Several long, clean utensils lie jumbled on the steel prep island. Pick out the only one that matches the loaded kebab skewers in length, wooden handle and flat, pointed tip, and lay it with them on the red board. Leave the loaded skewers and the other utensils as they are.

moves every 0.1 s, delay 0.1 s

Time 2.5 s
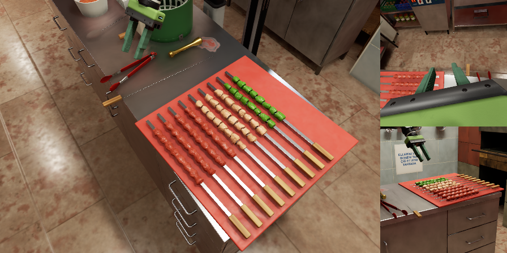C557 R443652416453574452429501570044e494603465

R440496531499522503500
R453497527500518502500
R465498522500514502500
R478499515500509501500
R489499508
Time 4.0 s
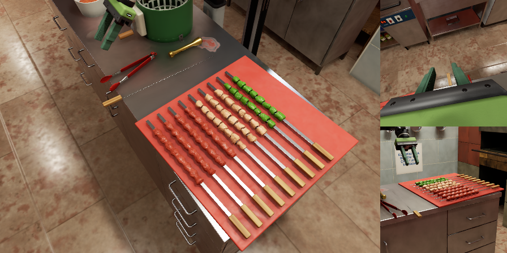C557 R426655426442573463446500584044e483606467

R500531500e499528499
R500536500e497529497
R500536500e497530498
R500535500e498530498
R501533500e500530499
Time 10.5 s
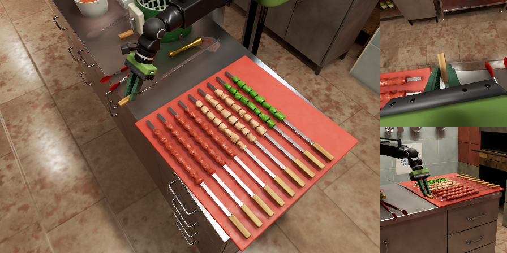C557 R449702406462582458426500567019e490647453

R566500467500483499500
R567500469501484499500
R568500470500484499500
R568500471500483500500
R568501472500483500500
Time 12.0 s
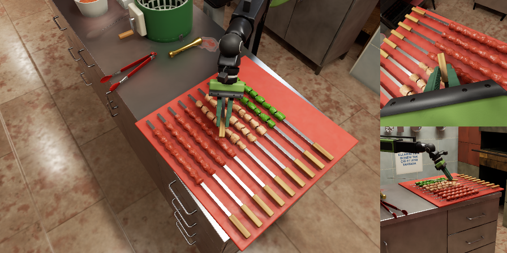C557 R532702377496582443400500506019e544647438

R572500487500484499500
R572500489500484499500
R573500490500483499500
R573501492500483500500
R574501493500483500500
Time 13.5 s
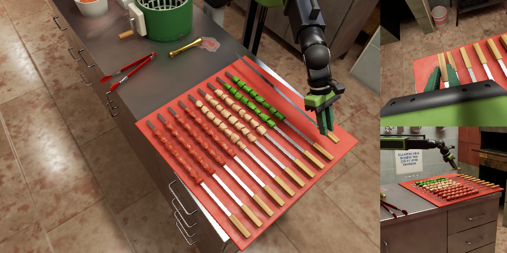C557 R619702372534582454420500440019e595647427

R519500502500495500500
hold
hold
hold
hold
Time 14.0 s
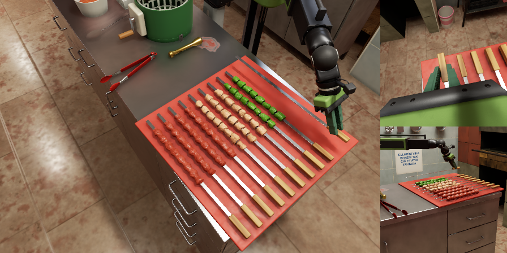C557 R622702372536582455422500437019e598647427

R500505500e500504499
R500513500e500513499
R500523500e501521498
R500531500e502527497
R500535500e502529496
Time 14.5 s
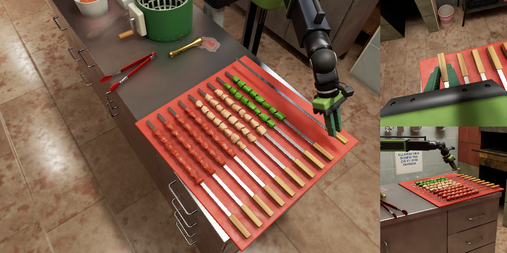C557 R622709372535582456422500437019e598653427

R500534500e501530497
R500528500500500500500e499529501
R500519500e499520501
hold
hold
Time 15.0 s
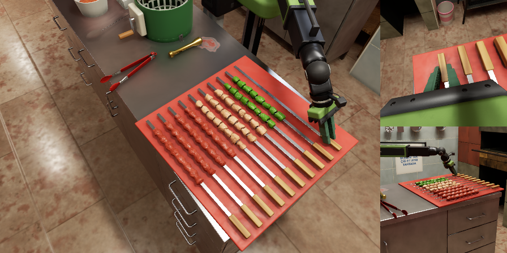C557 R622718372535582456422500437019e598663427

hold
R500500500500500500517
hold
hold
hold
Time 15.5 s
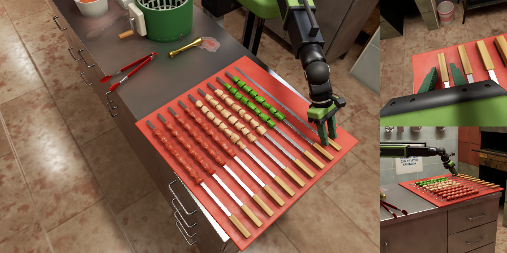C557 R622718372535582456422500437036e598663427

hold
hold
R500499500
R500494500e500494500
R500486500e500486500
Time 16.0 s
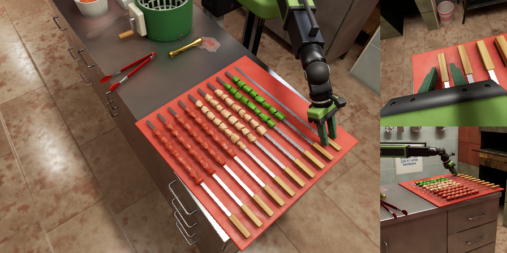C557 R622718372535582456422500437036e598663427

R500476500e499478501
R500468500e498473503
R500463500e497471504
R500464500e498470503
R500466500e499470502
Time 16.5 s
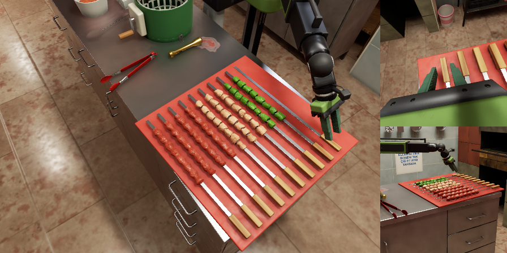C557 R622705372536581455422500437036e598652428

R500466500e499470501
R500466500e499470500
R500469500e500470499
R500477499e502474496
R500486499
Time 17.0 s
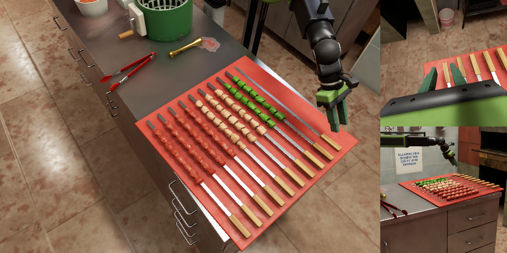C557 R622694372536582455422500437036e598640427

hold
hold
hold
hold
hold
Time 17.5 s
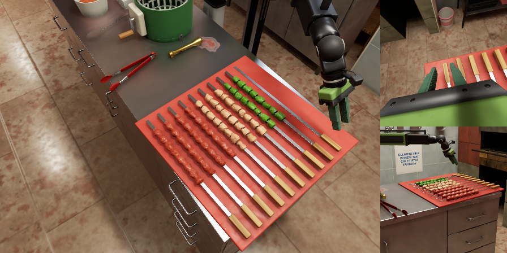C557 R622693372535582456422500437036e598638427

hold
hold
hold
hold
hold
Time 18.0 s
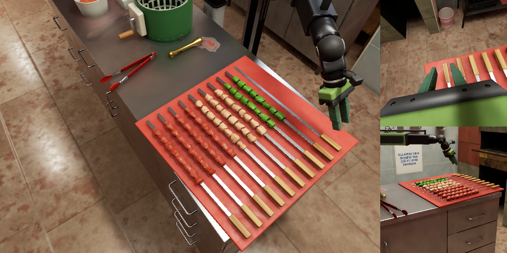C557 R622693372535582456422500437036e598638427

hold
hold
hold
hold
hold
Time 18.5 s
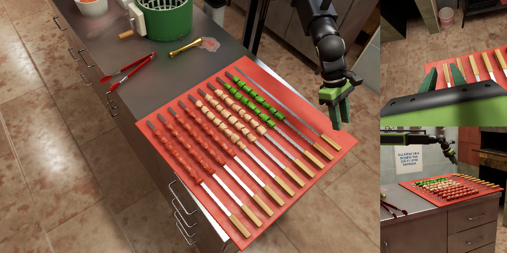C557 R622693372535582456422500437036e598638427

done
